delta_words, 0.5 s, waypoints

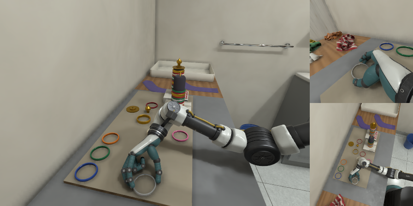R -23 410 305, 15 63 -76, -96 -10 -27, 63, tips 17 8 124, 23 84 126, 6 86 125, -10 41 60, -21 40 54. Base. Camera 438, 1 45 89, 100 -2 0

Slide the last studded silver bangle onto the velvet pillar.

R right 1 up 20 tipaway 0 close 15t500503500i500499500m500497500r500500502l500500501 B500500500
